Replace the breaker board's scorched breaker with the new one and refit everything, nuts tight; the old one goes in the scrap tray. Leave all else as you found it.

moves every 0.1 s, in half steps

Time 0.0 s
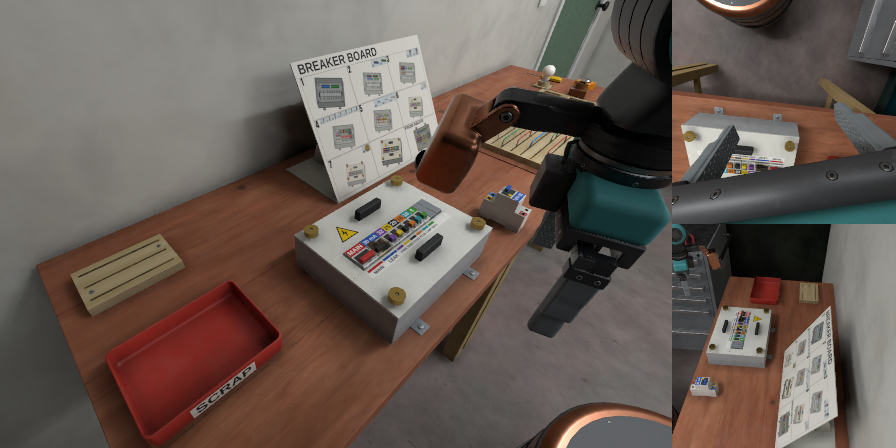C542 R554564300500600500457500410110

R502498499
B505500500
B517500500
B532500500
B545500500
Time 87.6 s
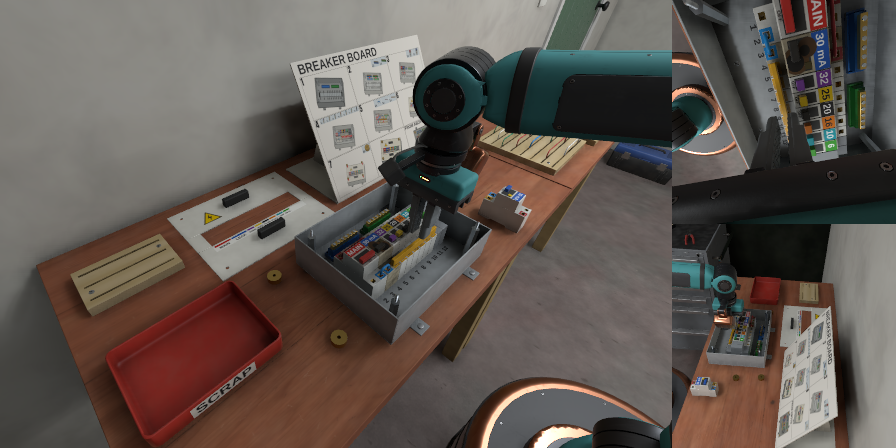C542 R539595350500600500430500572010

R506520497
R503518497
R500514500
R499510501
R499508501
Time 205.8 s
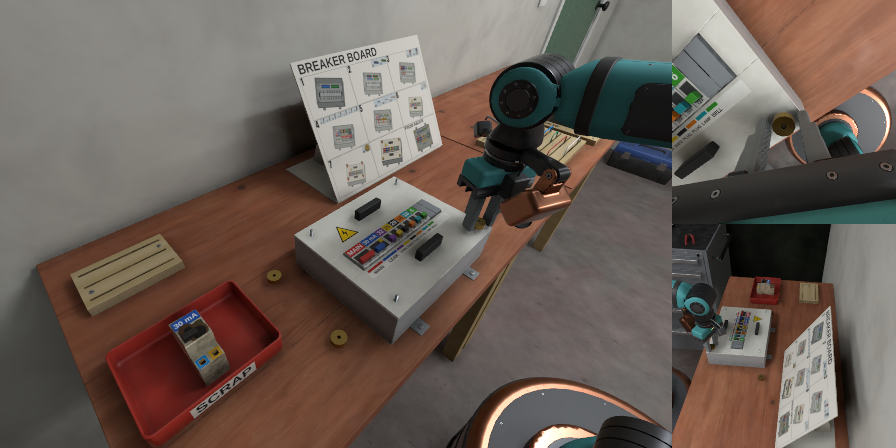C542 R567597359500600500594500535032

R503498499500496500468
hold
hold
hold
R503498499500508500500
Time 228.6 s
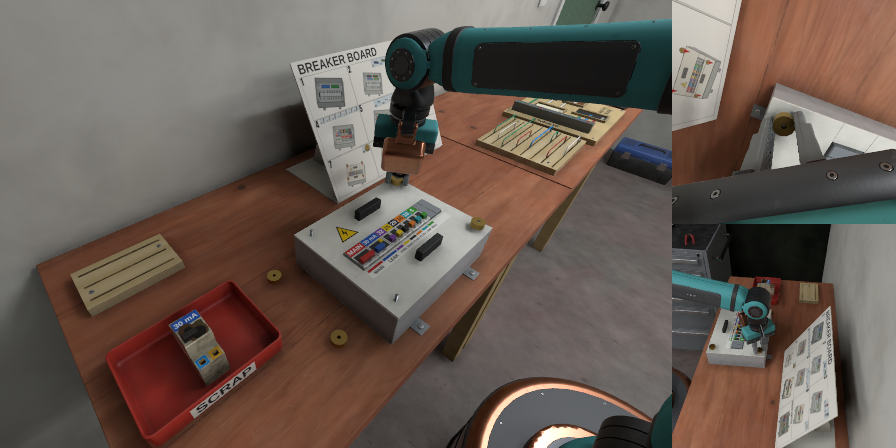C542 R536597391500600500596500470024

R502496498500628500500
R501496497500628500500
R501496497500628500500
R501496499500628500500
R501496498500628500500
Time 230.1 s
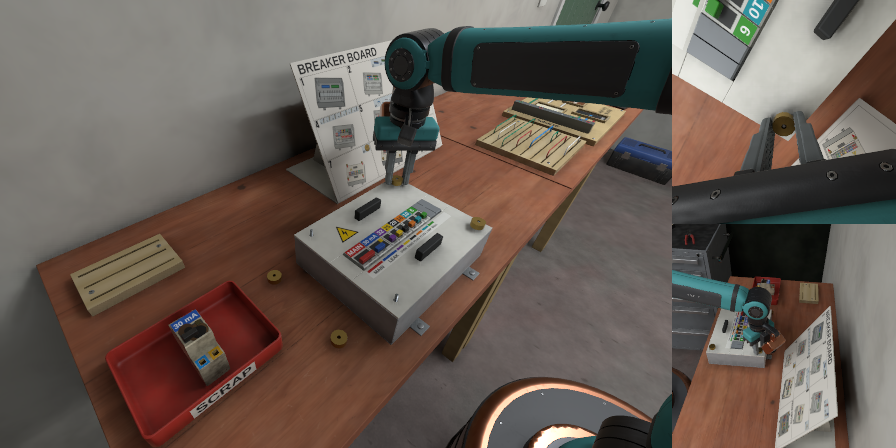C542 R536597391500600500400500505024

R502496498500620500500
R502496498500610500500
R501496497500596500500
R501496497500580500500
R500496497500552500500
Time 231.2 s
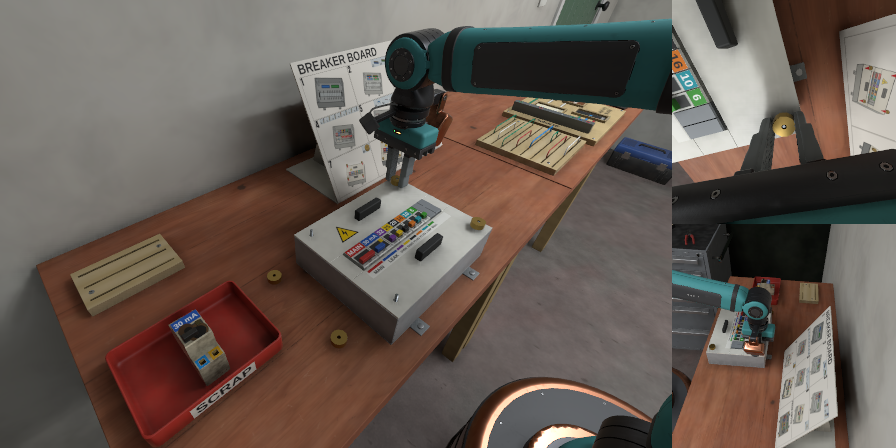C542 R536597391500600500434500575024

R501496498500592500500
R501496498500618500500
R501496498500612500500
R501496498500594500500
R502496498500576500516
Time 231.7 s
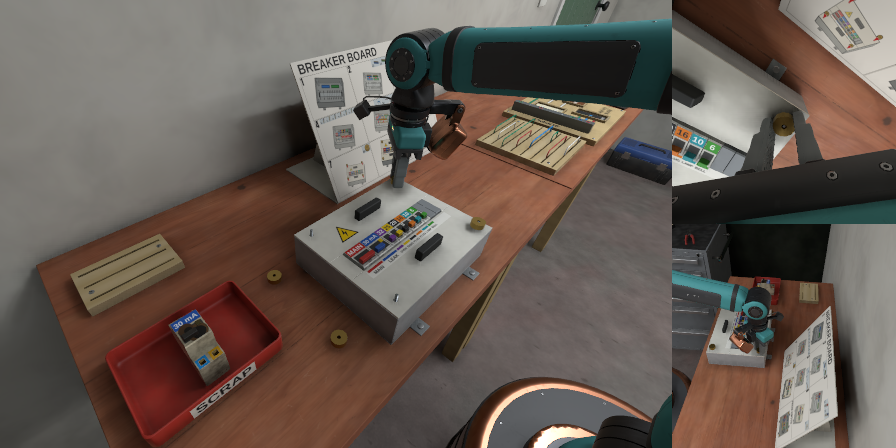C542 R535597391500600500503500600023

R502496498500548500500
hold
hold
hold
hold
R499476496500490500500
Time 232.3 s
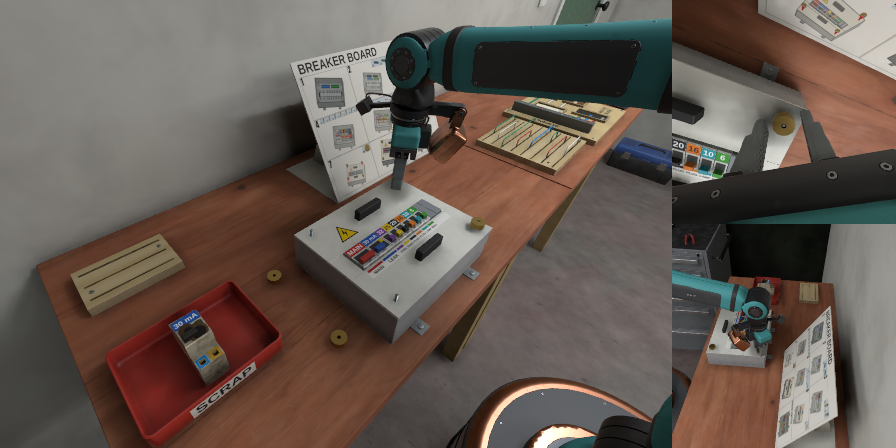C542 R536597391500600500519500598038

R494454491500474500500
R475436474502440500500
R454436456502410500504
R433450439500388500500
R423464430500382500500
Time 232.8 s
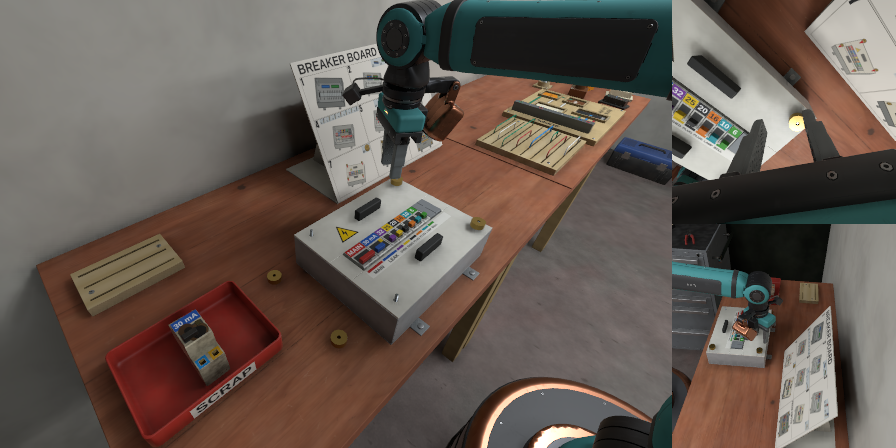C542 R530587387500600501481499598042

R418478424500380500500
R416484423500380500500
R414492421500380500500
R414496422500380500500
R414498422498380501500
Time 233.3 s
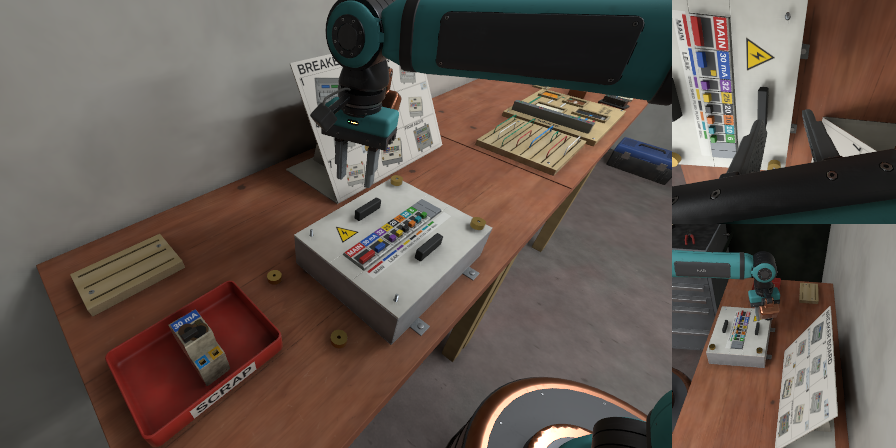C542 R512583371501600501411500546042

R416500422498380501500
R417502423498380500500
R416506424500380500500
R417516424500380502500
R418524426499380502500
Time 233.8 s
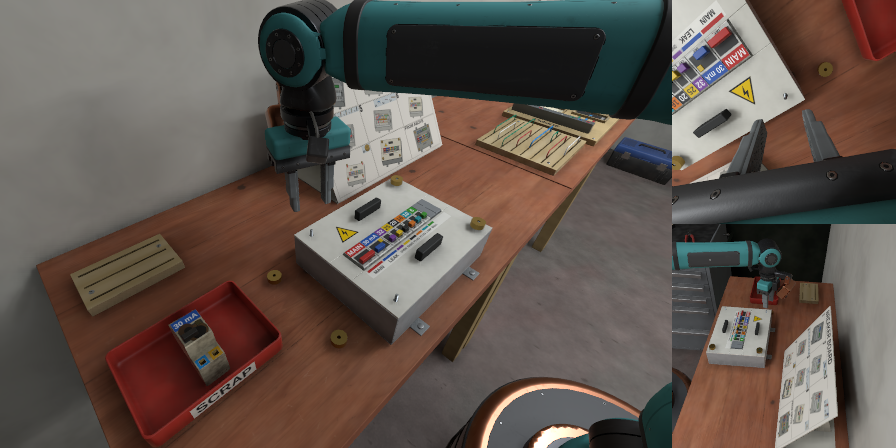C542 R492584353501600501413501450042

R424542431497380501500
R433560440497382500500
R452582457498394501500
R472594474498414501500
R490588489500446500500
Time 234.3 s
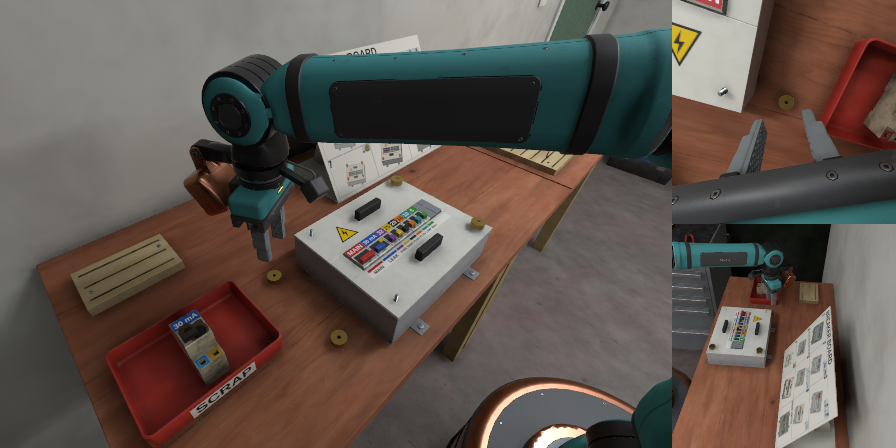C542 R479596341501600500473501404042

R499570496
R502542500500492502500
hold
hold
hold
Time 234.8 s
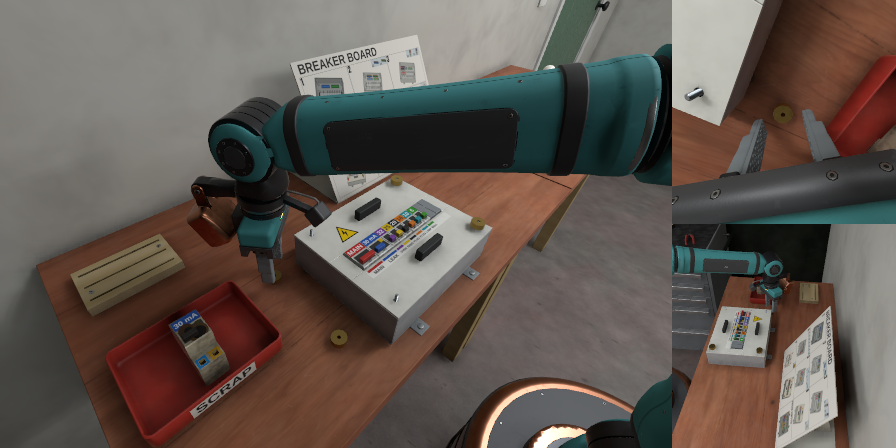C542 R478608340500600501490501401042

hold
hold
R502498502
hold
R504498502
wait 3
R502512500
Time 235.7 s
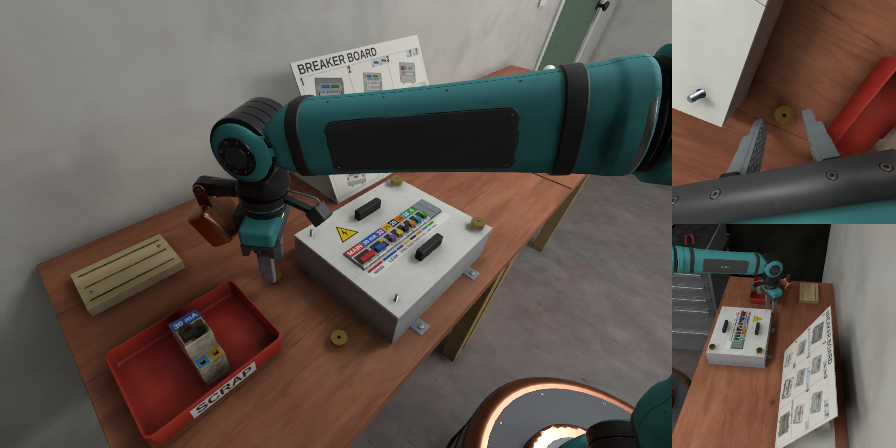C542 R478608341500600500490500401042

R502524500
R502532500
R500530500498500500500
R502522500
R502516500
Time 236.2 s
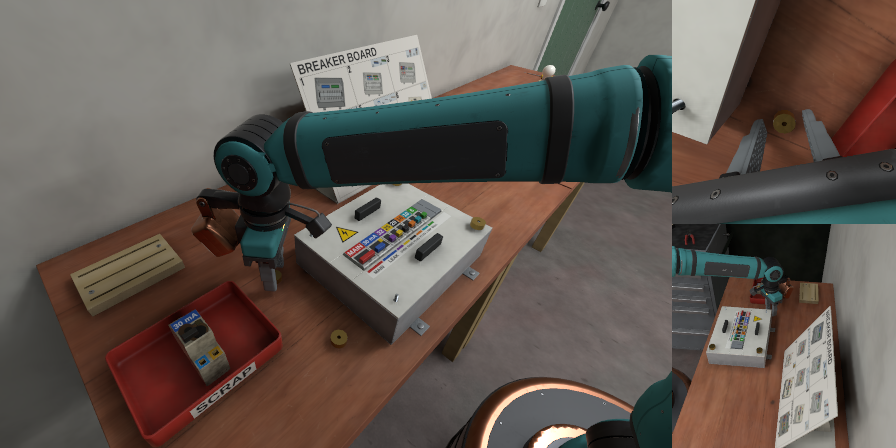C542 R478614341500600500490500401042

hold
hold
hold
R502498500500500500460
R502498500500500500460
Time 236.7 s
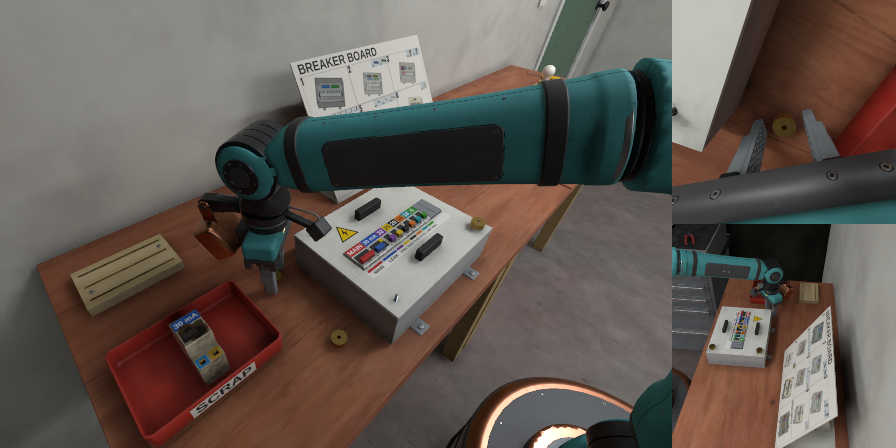C542 R478615341500600500490500401036

R502498500500500500464
hold
R502494500
R502490500
R502482500
R502472500
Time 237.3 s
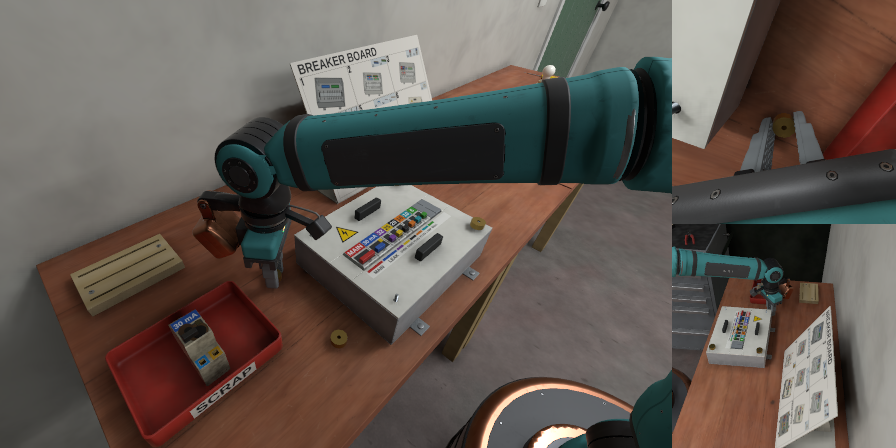C542 R478614341500600500490500401024

R502472500
R502480500
hold
hold
hold
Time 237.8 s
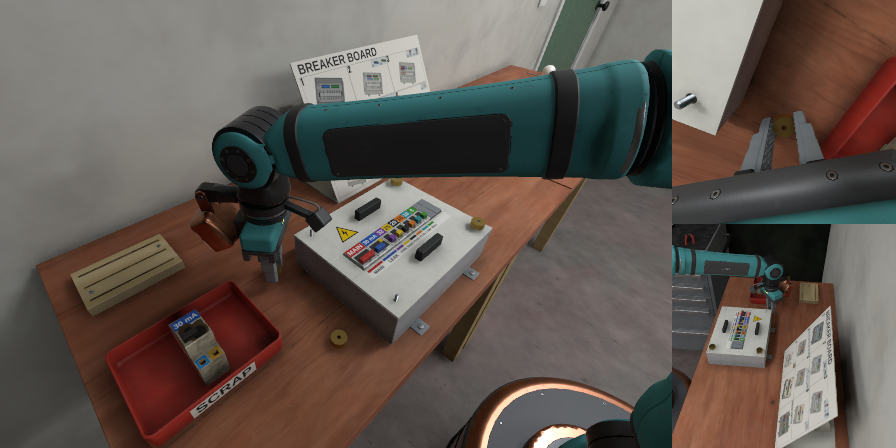C542 R478611341500600500490500401024

R502478500500458500500
R502460500500414502500
R504442502500382502500
R508438503500376500500
R512436508500374500500
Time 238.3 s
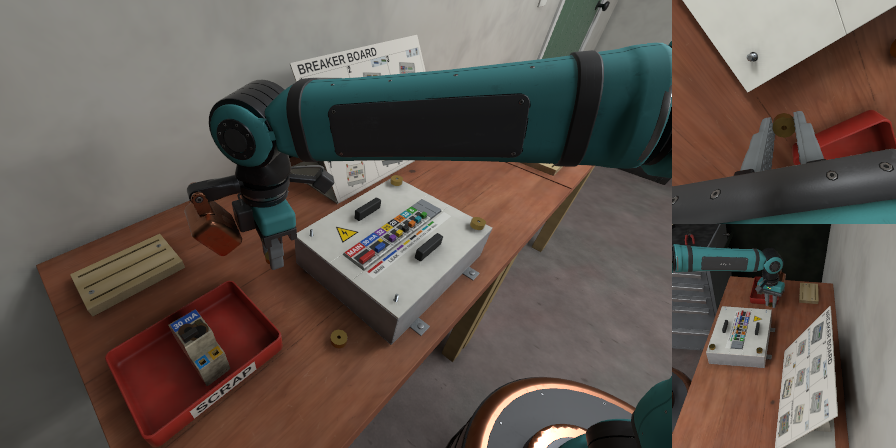C542 R479603341500600500546500411024

R516438508500372500500
R523440513500372500500
R528444518500372500500
R539454524500372500500
R546464529500372500500
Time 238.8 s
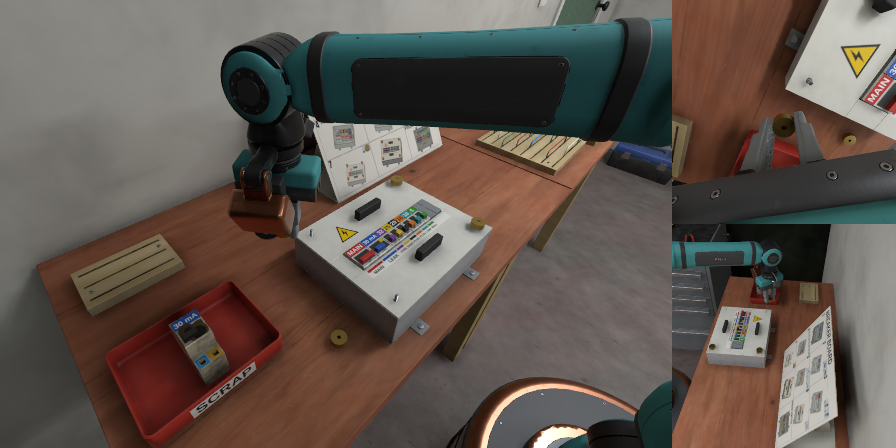C542 R484590345500600500600500497024

R551476532502372500500
R550488533502374500500
R543506526501384498500
R533520520501402498500
R517520510501436498500
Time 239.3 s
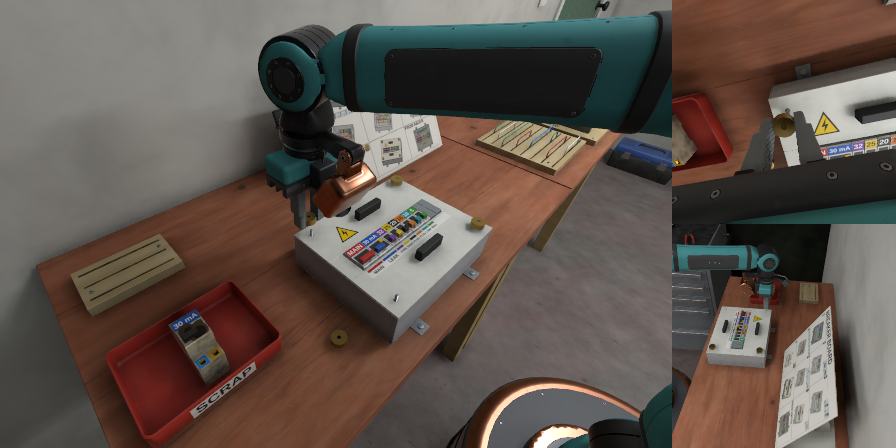C542 R493591351500600500568500573024

hold
R503502500500490500500
R502498499
hold
R502498499
R503504500
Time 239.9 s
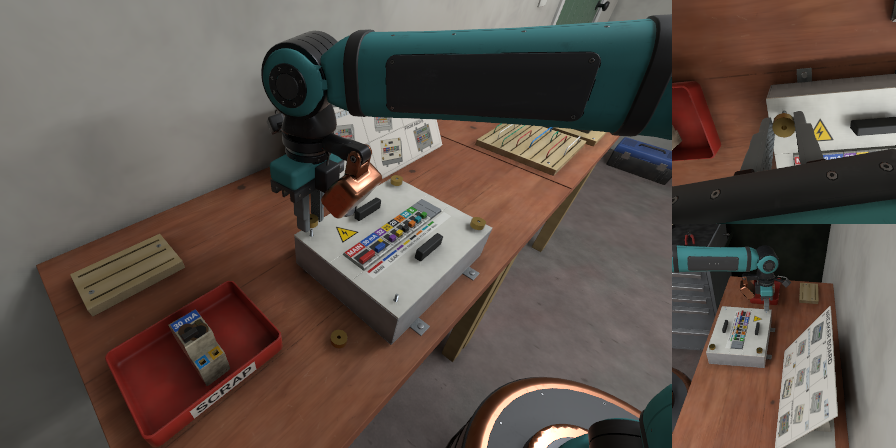C542 R494592351500600500562500579024

R503510500
R503514500
R502512499
R502512499
R502512499
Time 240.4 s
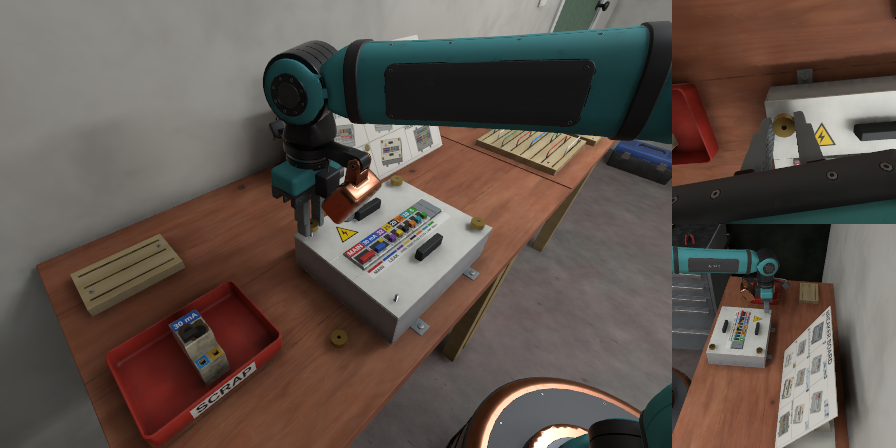C542 R494595351500600500562500579024

R502512499
R502510499
hold
hold
R502500499501546502500
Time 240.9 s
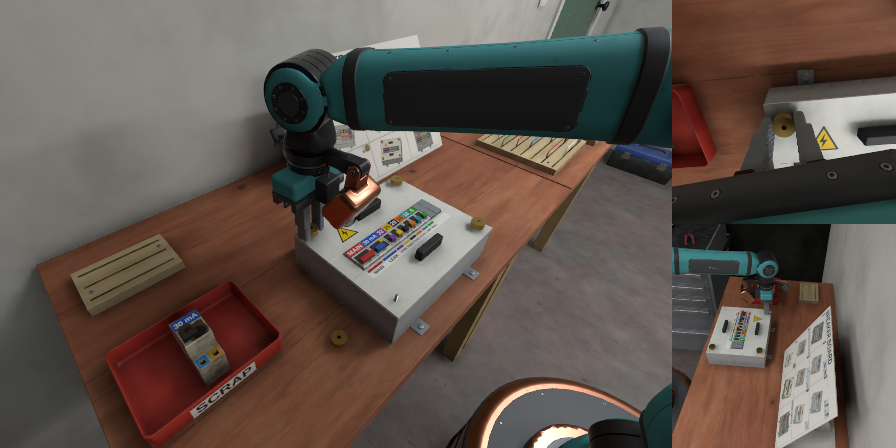C542 R494597351500600500562500579024

R502500499501592502500
R502500499500628500500
R501500498500638500500
R501500498500640500500
R500500500500640500500
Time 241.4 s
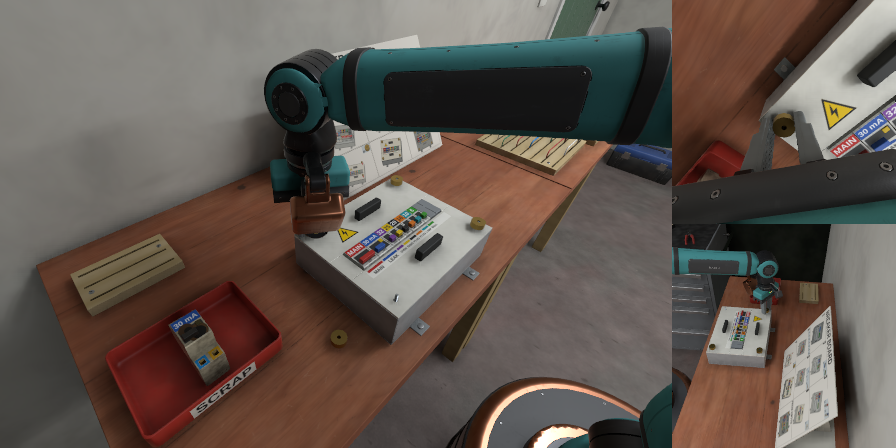C542 R494597351500600500599500517024

R500500500500640500500
R500500500500640500500
R500500500500640500500
R500500500500632500510
R500500500500594500508
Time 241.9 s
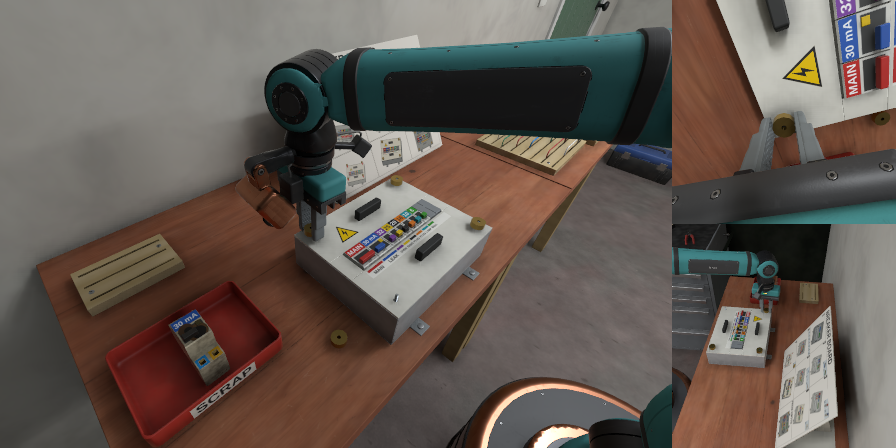C542 R494597351500600500565500424024

R501500498500550500500
hold
R504496500
R508496506
R513496512
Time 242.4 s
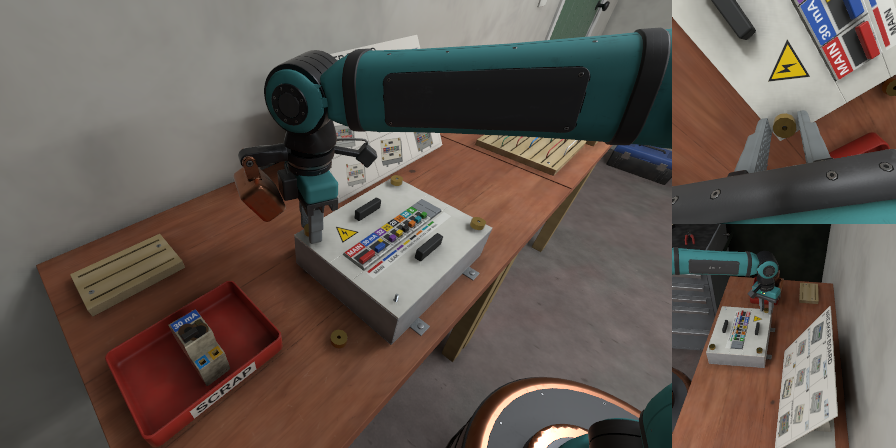C542 R494597351500600500538500407032

R507496509
R496496505
R484498498
R475498492
R470498494
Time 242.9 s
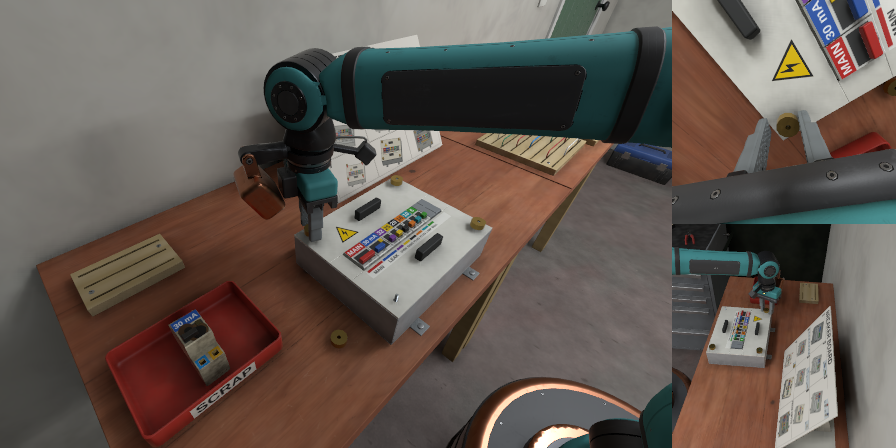C542 R493597352501600500538499408033

R468498498
R472498510
R478498521
R485498531
R493498534
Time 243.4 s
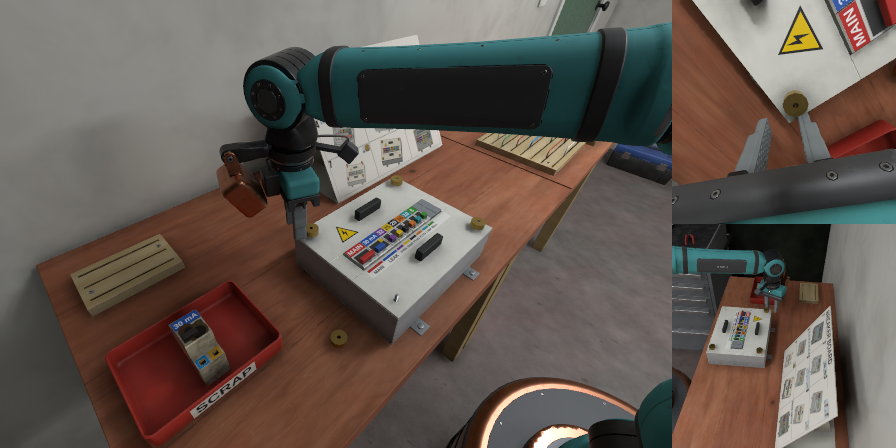C542 R487597354500600499538499407032

R505498530502500501500
R515498526
R527498519
R533498515
R536498512
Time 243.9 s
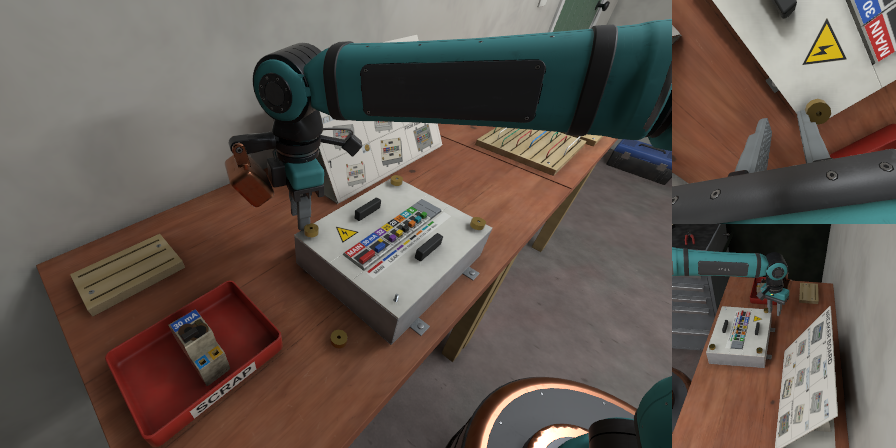C542 R489597359500600500537500407031

R533498509
R532498500
R532498491
R528498479
R519498469
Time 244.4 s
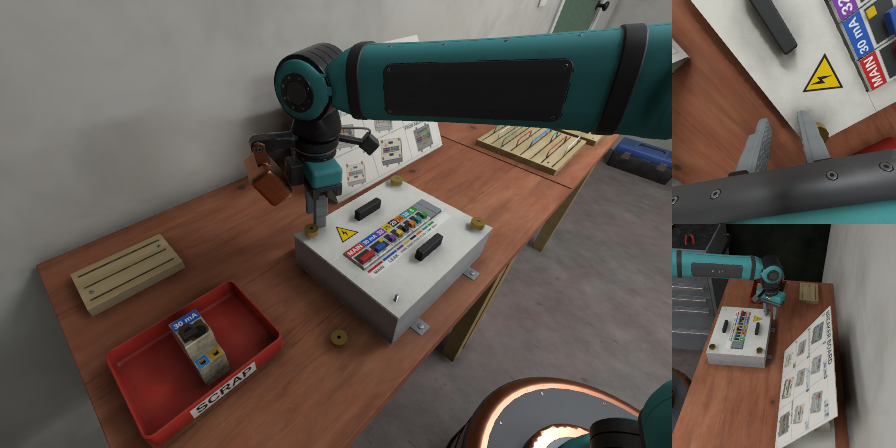C542 R496597360500600500537500407032

R509498467
R500498468
R489498469
R476498475
R466498482
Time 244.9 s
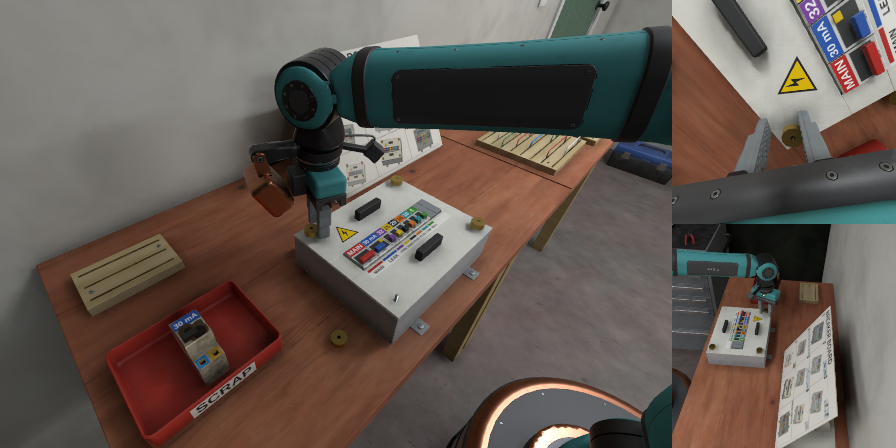C542 R496597353501600500538500408033

R466498488
R468498493
R469498496
R471498508
R477498519
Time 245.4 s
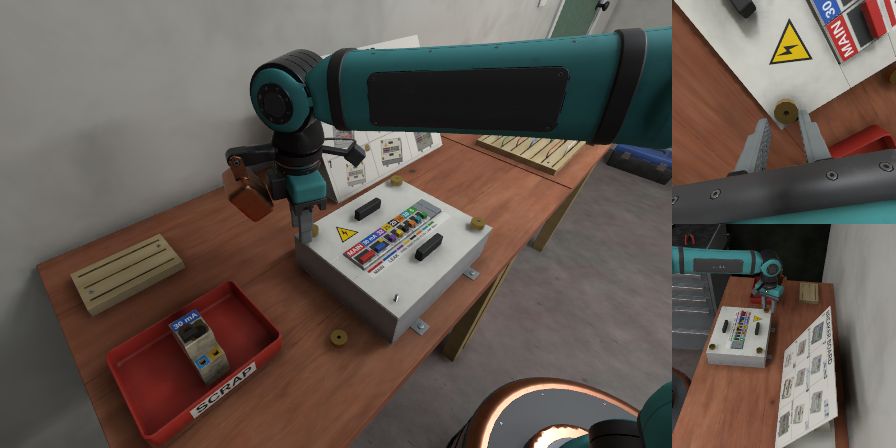C542 R489597351501600500538499407033

R483498530
R491496533
R502496531
R515496528
R525496523
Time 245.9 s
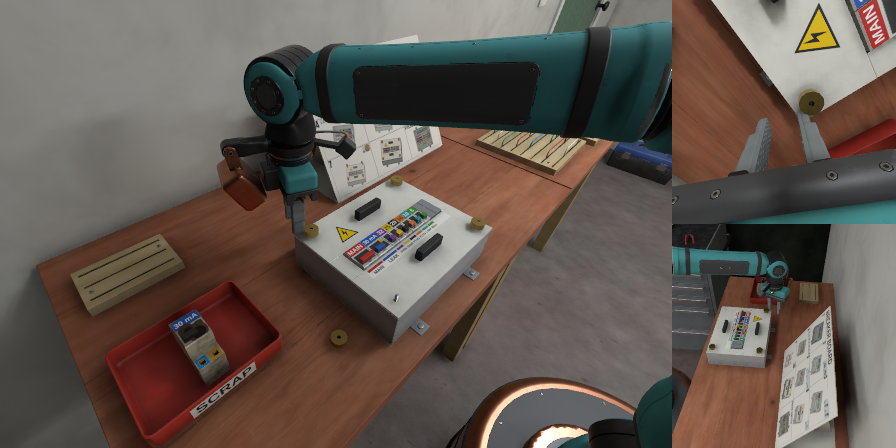C542 R486597357500600500537500407031

R535496516
R536496512
R533496509
R533496503
R531496493
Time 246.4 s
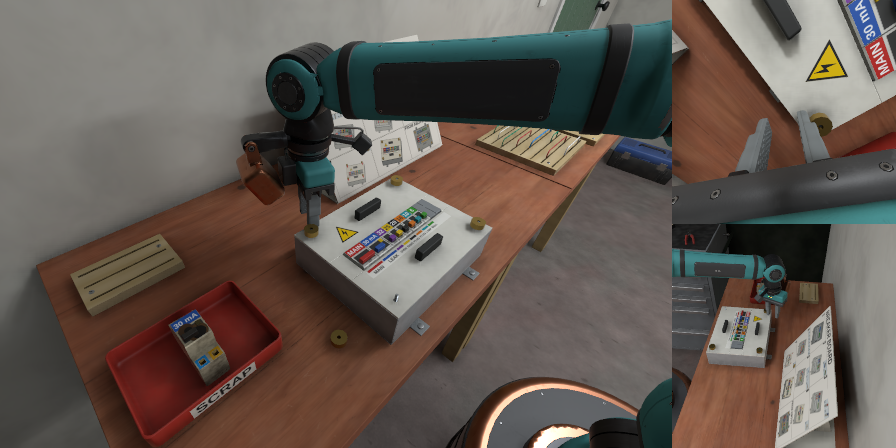C542 R493597361500600500537501407031

R527496481
R520496471
R512496466
R503498467
R491498470
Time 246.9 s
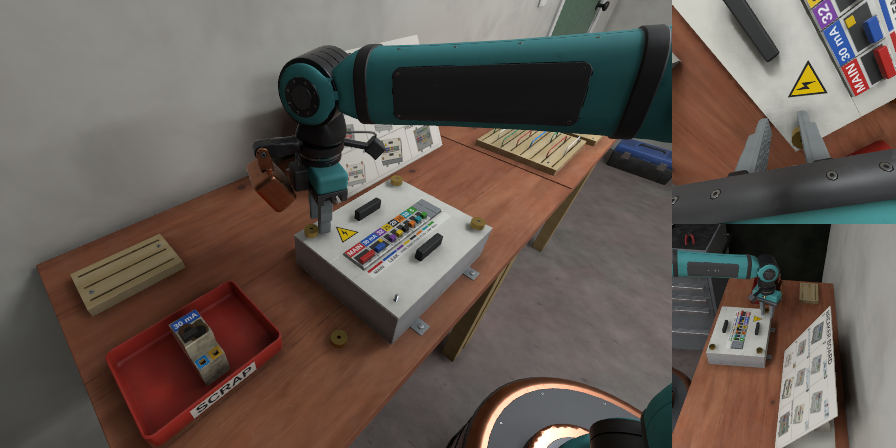C542 R497597356500600501538500407032

R478498476
R469498481
R469498487
R479498489
R490498492
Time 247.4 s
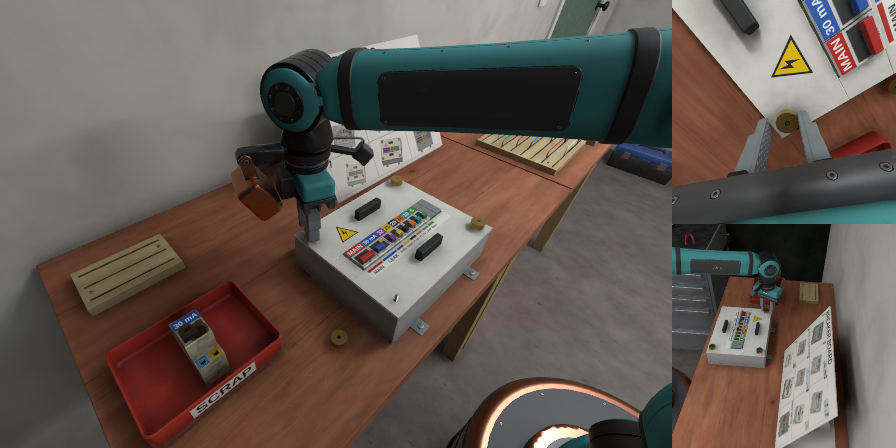C542 R492597352501600500538500408032

R505498493
R514498497
R515496500
R509496499
hold
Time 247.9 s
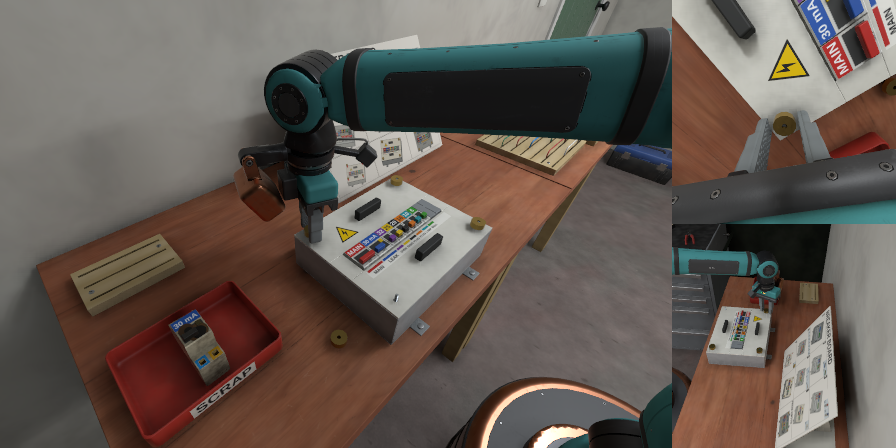C542 R494597351500600500538500407032

hold
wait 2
R503498499500456500500
R503498499500414500500
R503498499500382500500
R502498501500374500500
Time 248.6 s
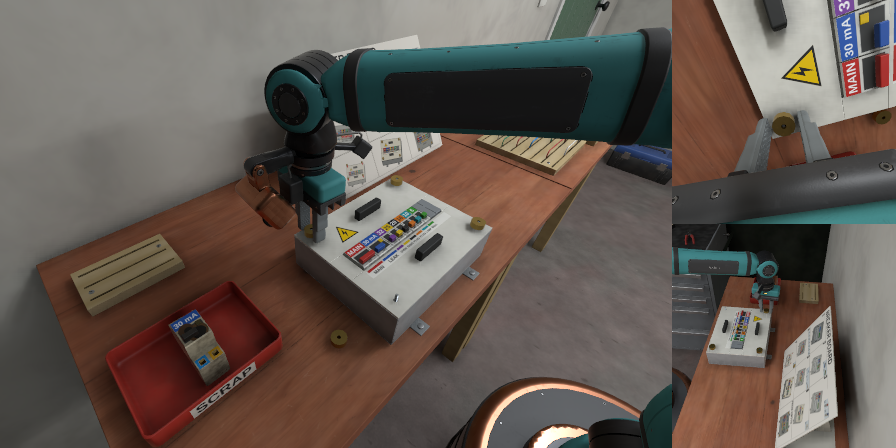C542 R494597351500600500564500423032

R500498500500372500500
R500498500500372500500
R502496499500372500500
R502496500500372500500
R502498500500372500500
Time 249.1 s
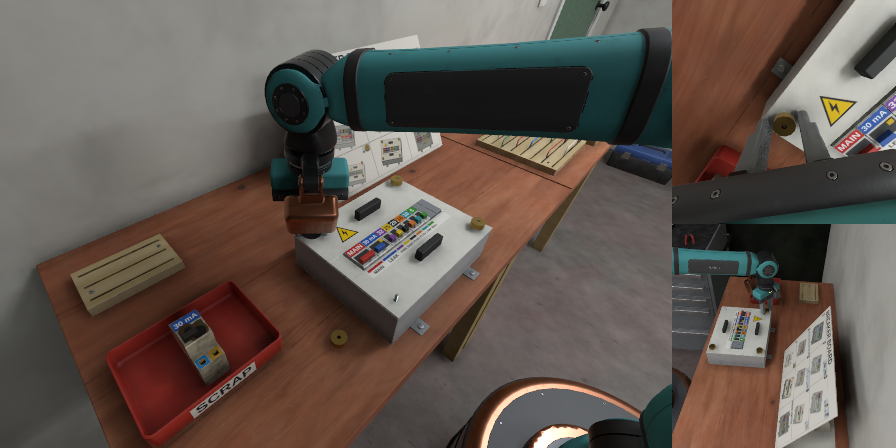C542 R494597351500600500598500517032

R502498498500378500500
R503498499500414500500
hold
R501498498500486500500
R501498499500498500468
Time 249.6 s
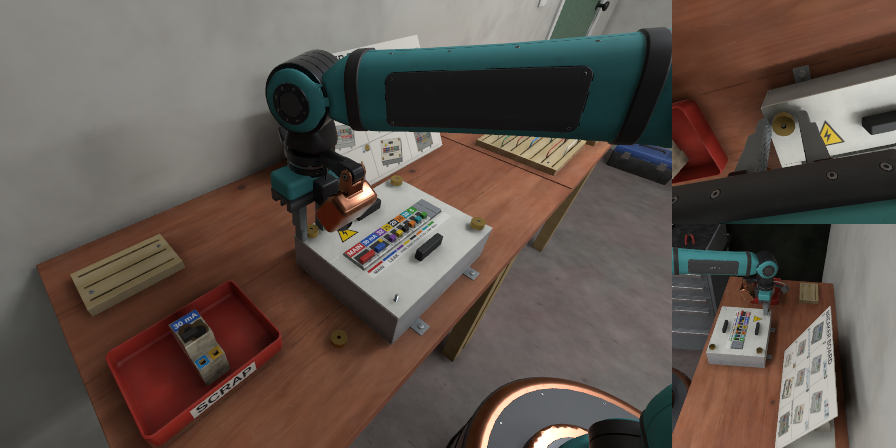C542 R494597351500600500573500568032

hold
hold
hold
R503498500500506500500
R503498500500542500500
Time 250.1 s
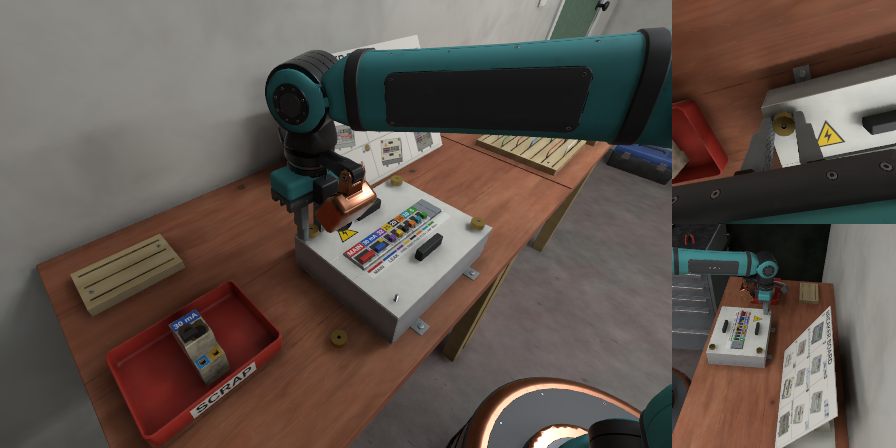C542 R494597351500600500575500566024

R503498500500584500500
R501498498500614500500
R503498499500624500500
R502498501500628500500
R502498500500628500500
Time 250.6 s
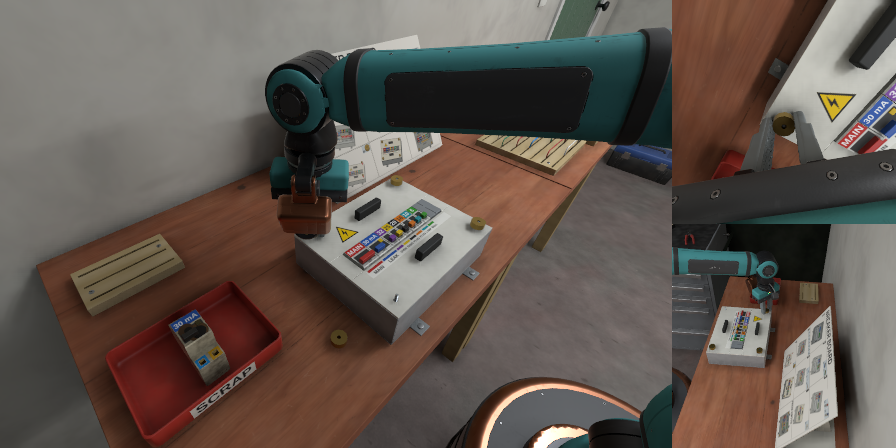C542 R494597351500600500599500488024

R502496500500628500500
R502496500500628500500
R502496499500628500500
R502496499500628500500
R501496499500628500500
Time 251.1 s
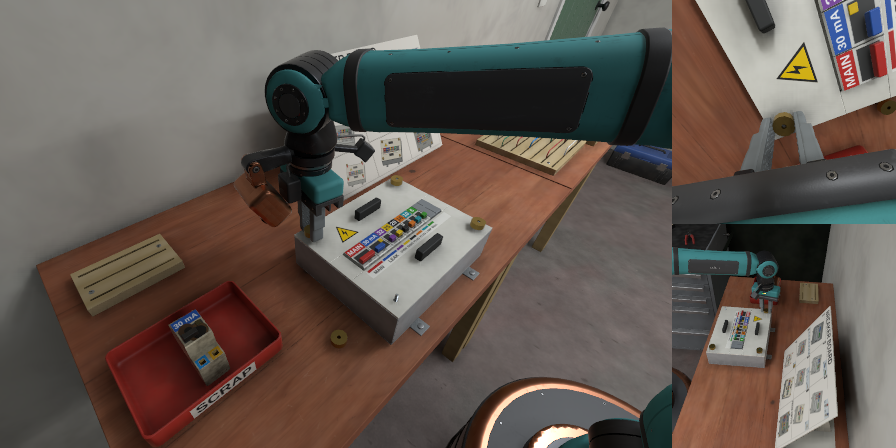C542 R494597351500600500547500412024

R503496499500628500500
R502496501500630500500
R502496500500630500500
R502496500500628500500
R502496500500628500500
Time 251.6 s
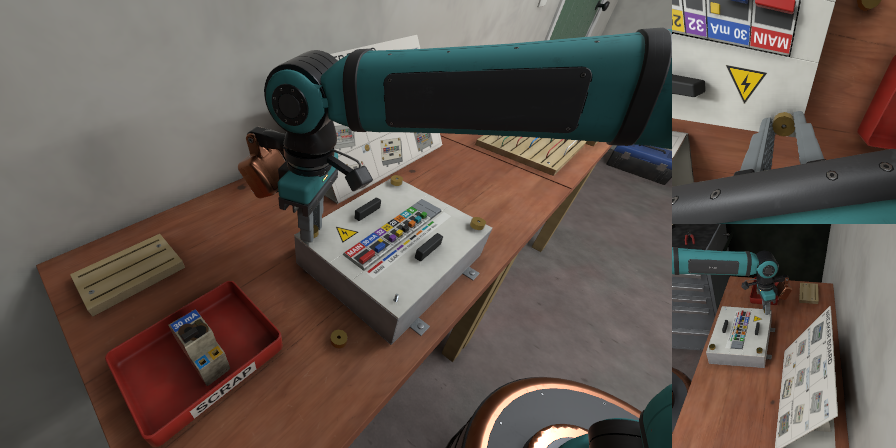C542 R494597351500600500454500411024

R502496499500628500500
R502496499500628500500
R501496499500628500500
R502496501500628500500
R502496501500620500500
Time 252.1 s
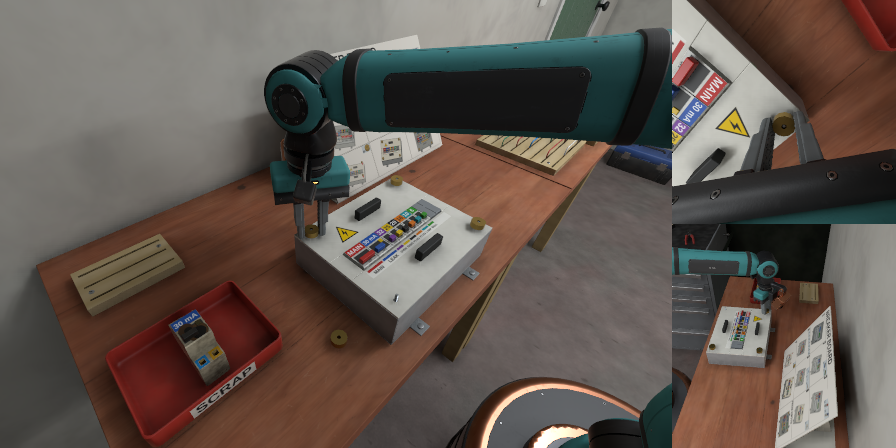C542 R494597351500600500401500487024

R502496500500610500500
R502496500500596500500
R502496500500580500500
R502496499500550500500
R502496499500524500500
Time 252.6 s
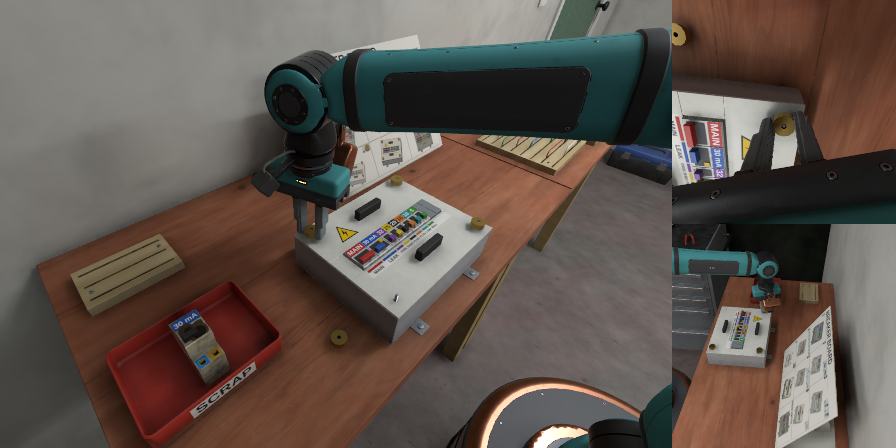C542 R494597351500600500411500545024

hold
hold
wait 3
R502496499500528500500
R502496499500552500500
R502496499500564500500
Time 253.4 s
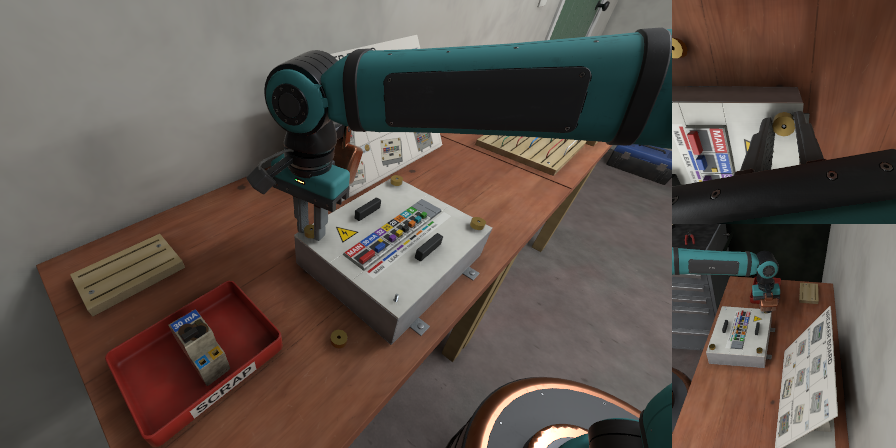C542 R494597351500600500418500558024

R502496499500556500500
R503496500500536500500
hold
hold
hold
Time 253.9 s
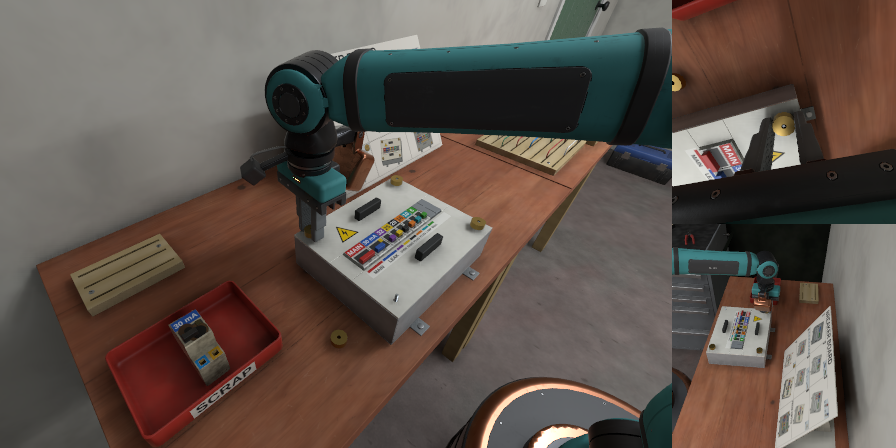C542 R494597351500600500435500576024

hold
hold
R501496498500548500500
R501496498500592500500
R501496498500618500500
R502496501500612500500
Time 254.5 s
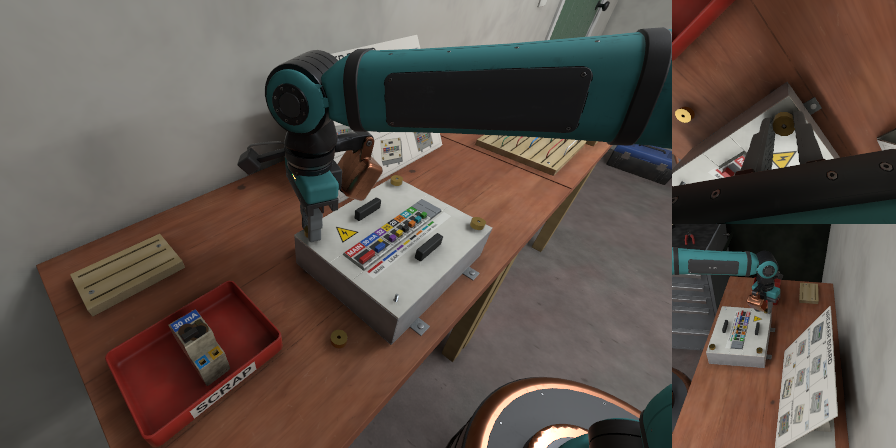C542 R494597351500600500471500596023

R502496501500594500500
R502496500500574500516
R502496500500546500500
hold
R502498500500508500500
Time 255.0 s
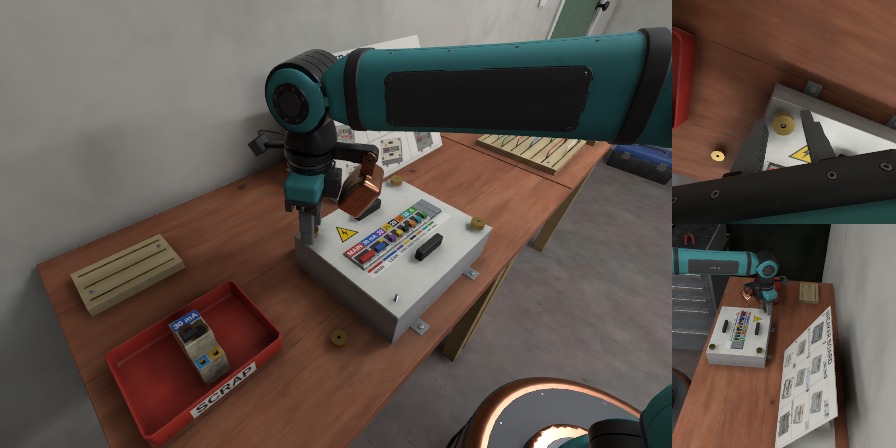C542 R494597351500600500520500598038

hold
hold
hold
R501478496500486500500
R504458491500470500500
